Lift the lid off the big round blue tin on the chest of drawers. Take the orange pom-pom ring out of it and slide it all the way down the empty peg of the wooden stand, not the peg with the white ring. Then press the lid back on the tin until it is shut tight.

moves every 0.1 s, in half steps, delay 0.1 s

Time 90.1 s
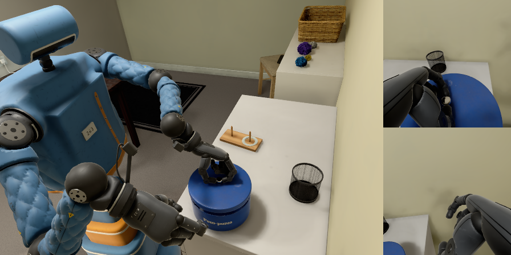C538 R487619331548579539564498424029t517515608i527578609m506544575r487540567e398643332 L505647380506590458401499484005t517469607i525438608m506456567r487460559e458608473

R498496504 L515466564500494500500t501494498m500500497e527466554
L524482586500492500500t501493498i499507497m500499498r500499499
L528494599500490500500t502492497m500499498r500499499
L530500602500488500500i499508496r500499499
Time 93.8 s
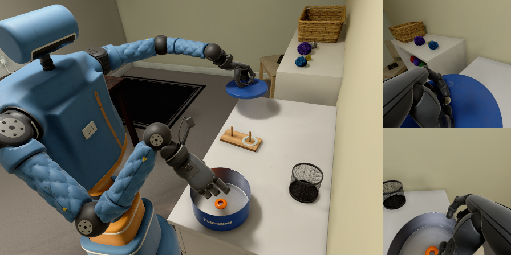C538 R502644373535589528553506415029t517515608i527578609m506544575r487540567e415648356 L547644513526591466421500438005t517468607i525439609m506455563r486457556e451603561

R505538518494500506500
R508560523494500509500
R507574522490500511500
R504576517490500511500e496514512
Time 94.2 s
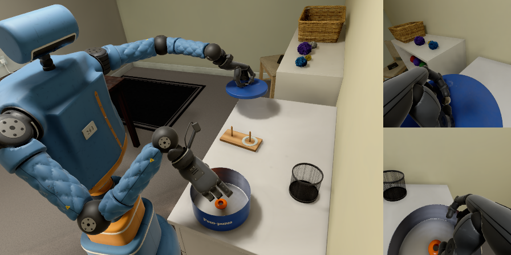C538 R504656378529593523553505415029t517515608i527578609m506544575r487540567e415651360 L547644513526591466421500438005t517468607i525439609m506455563r486457556e451603561

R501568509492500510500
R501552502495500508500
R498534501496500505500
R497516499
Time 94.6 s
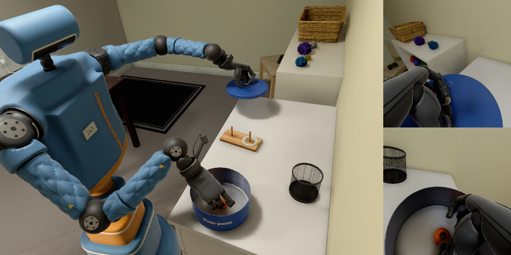C538 R504668379523595519553505415029t517515608i527578609m506544575r487540567e414653361 L547644513526591466421500438005t517468607i525439609m506455563r486457556e451603561

hold
hold
R492496498497502507500
R485496498495508515500
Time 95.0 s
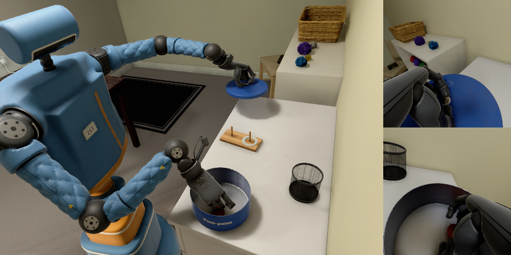C538 R504670379521596517552504415029t517515608i527578609m506544575r487540567e414653362 L547644513526591466421500438005t517468607i525439609m506455563r486457556e451603561

R481498500492512521500
R478500500490514525500
R480498499489514524500 Lt504491497i499509495
R481498500491512520500e526478514
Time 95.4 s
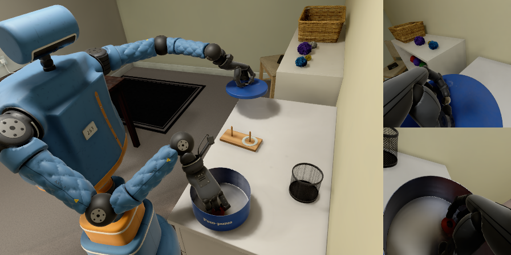C538 R499670379505599510542506410029t517515608i527578609m506544575r487540567e419649366 L547644513526591466421500438005t517468607i525439609m506455563r486457556e451603561

R487502501495508515500e522470493
R490508499496506509500e517468475
R491514494e509482480
R498518497e502496496
